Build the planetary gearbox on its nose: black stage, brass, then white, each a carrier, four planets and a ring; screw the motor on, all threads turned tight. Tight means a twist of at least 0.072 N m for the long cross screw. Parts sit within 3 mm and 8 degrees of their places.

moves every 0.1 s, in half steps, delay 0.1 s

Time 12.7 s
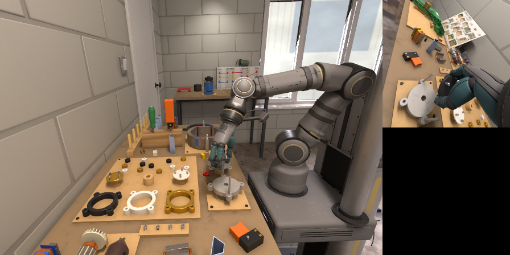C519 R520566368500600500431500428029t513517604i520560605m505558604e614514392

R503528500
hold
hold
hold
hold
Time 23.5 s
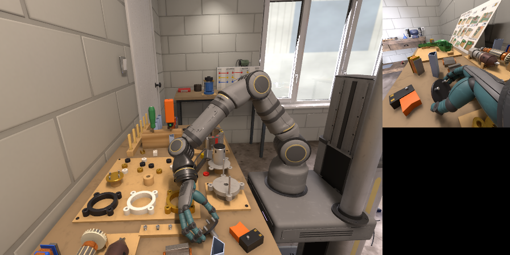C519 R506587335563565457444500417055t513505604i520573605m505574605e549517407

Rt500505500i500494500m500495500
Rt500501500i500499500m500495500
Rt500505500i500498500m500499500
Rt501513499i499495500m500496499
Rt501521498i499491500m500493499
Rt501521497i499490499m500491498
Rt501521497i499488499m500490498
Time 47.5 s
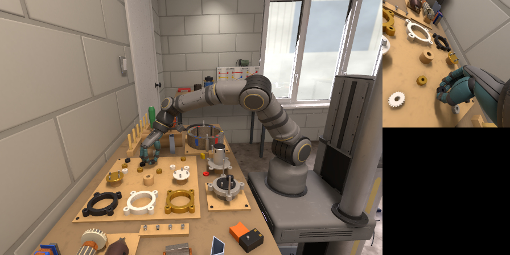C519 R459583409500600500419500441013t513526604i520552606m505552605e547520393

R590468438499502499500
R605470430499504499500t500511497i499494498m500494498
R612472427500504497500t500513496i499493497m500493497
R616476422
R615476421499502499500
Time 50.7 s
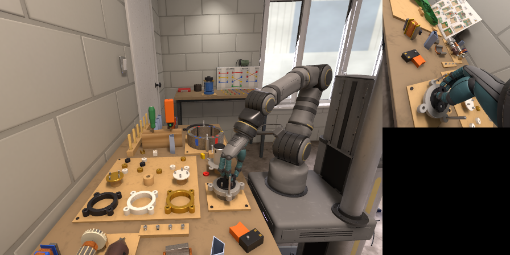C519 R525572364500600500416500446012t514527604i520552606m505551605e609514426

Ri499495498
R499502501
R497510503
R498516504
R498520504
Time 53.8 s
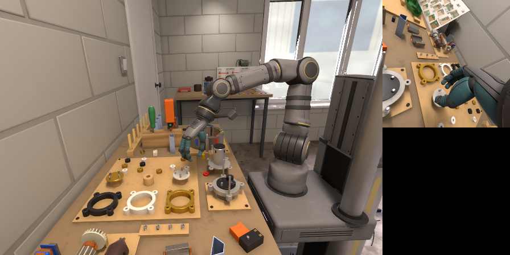C519 R497565383501600500417501444028t513519605i520560605m505560606e591508420

R374526584
R371520584503498506500
R369518583
R370524580500494506500
R375532577
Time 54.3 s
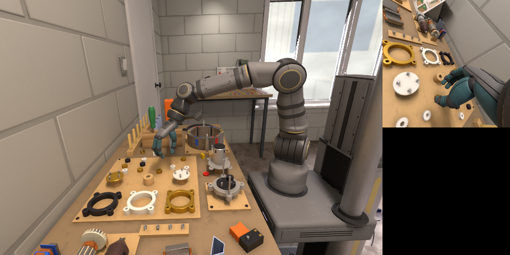C519 R473570398501600501418501443028t513519605i520560605m505560606e566510394

R390532569
R406532563499498501500
R426540549499498501500
R445548537
R465550524
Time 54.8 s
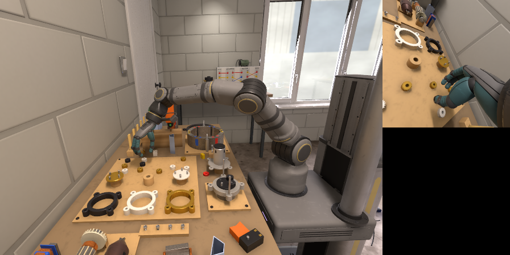C519 R453575410500600500419501441028t513519605i520560605m505560606e541524395

R482546513
R493532507
hold
hold
hold
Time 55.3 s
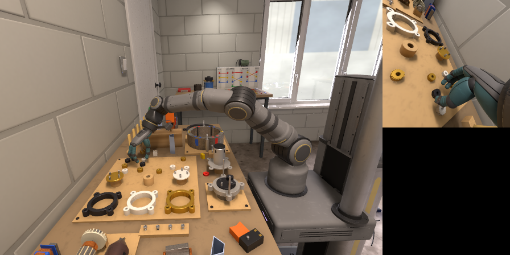C519 R447583414500600500420500441028t513519605i520560605m505560606e536529397

R500500500
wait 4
R503498500
hold
hold
hold
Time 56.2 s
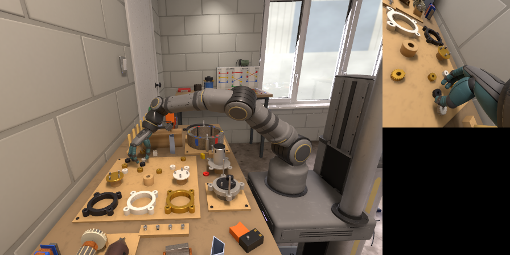C519 R448584414500600500419500441028t513519605i520560605m505560606e536529397

hold
R499508501t500502500i500498500m501498500
R500516503
R500524503
R501526501
R501520501
hold
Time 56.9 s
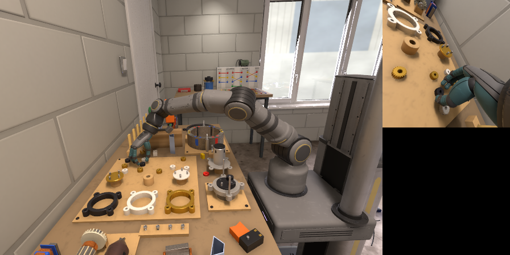C519 R448587414500600500419500441024t513521605i520558605m506558606e536529397

hold
hold
hold
R500500500t500503500i500497500m500496500
Rt500505500i500495500m500494500
Rt500505500i500494500m500494500
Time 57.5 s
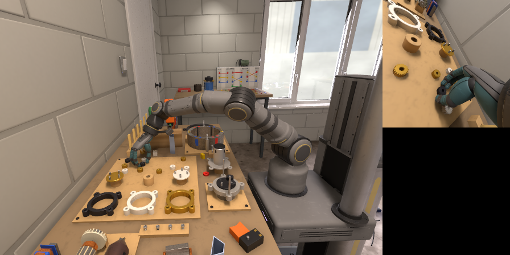C519 R448588414500600500419500441024t513521605i520558605m506558606e536529397

R500500500t500505500i500494500m500494500
Rt499500500i500494500m500499499
Rt500502500i500499500m499498499
Rt500508498i499498499m499496498
R500498500t501514496i499497498m499493498
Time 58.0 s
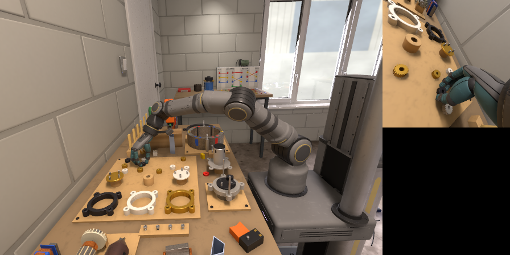C519 R448588414500600500419500441015t513524605i520550606m506552606e536529397

R500484500t501512496i499496498m500494498
R506466497i499495499m500493498
R519454491i499494498m500493497e520480487
R536450480500498500500t500511497
R558456465
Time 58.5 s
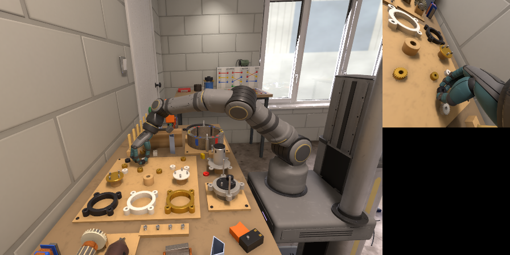C519 R448585414500600500419500441013t513526604i520551606m505552606e537528396

R577464453
R594468443500498500500t500513496
R606470435t501514496i499494498m500493497
R616470431500496497500t501515495
R620470430m500492497
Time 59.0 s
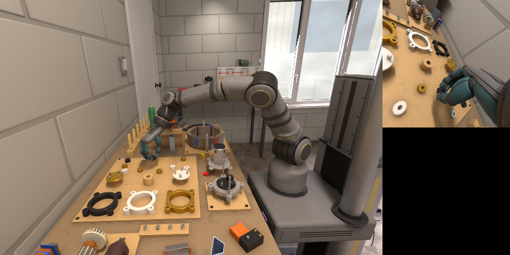C519 R463577405499600500420500440012t513526605i520550605m505551606e552516392

R622472428500496497500i499493498
R622476428499496496500
R620478427497494497500
R618474427497494500500
R613468428500494503500
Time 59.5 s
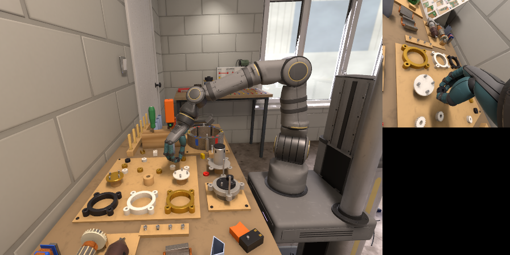C519 R486573391501600500421501438012t513526604i521550605m506551606e580506411

R613464431
R606468438
R596472444500498500500
R581480452
R567490460
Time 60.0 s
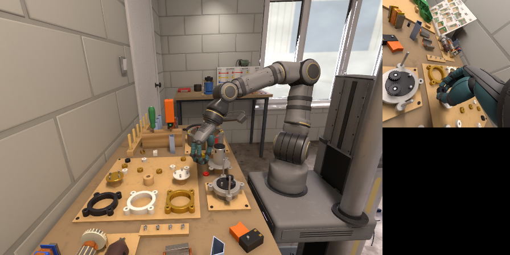C519 R507567378500600500423500436012t513526604i521550605m506551606e598510426

R551508469501498499500
R539526477
R523536487
R510538493
R503528497
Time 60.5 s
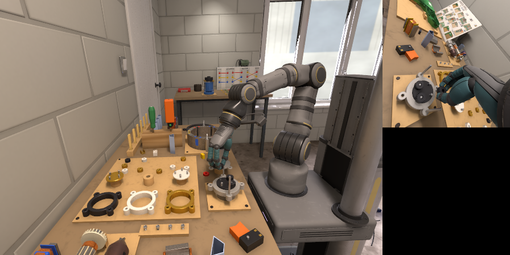C519 R518568372500600501424500436012t513526604i521550605m506551606e604513428

hold
hold
hold
hold
hold
hold
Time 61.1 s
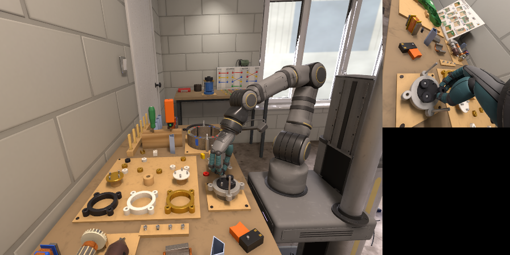C519 R519572371500600501424500435012t513526604i521550605m506551606e604513428

hold
R496500501
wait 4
R499506501
R500514503
R500520503
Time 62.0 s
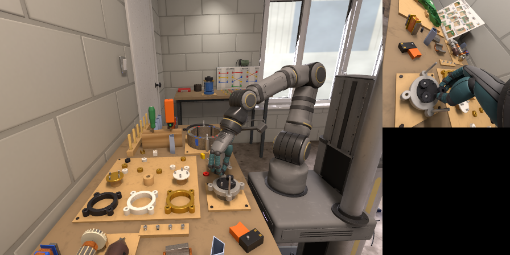C519 R518572371500600501424500435012t513526604i521550605m506551606e604513428

R499522501
R499522501
R497524500
hold
hold
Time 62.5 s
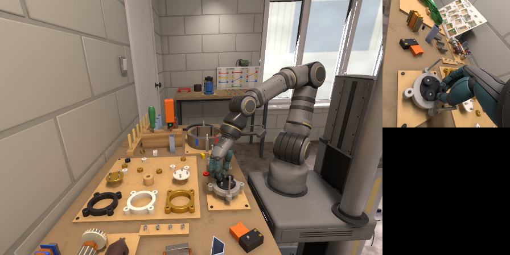C519 R518576372500600501424500435012t513526604i521550605m506551606e603512427

R500504500
hold
hold
hold
Rt501511497i498494498m499494497
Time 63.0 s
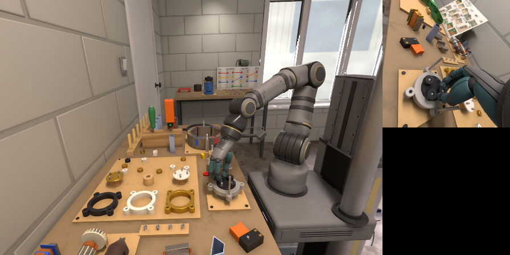C519 R518578372500600501424500435012t513526604i521550605m506551606e603512427

R499502501t500504499i499498499m500498499
Rt500499500i500501500m500501500
Rt500499500i501501500
Rt500499500i500502500m500502500
R497498500t500498500i500503500m500503500
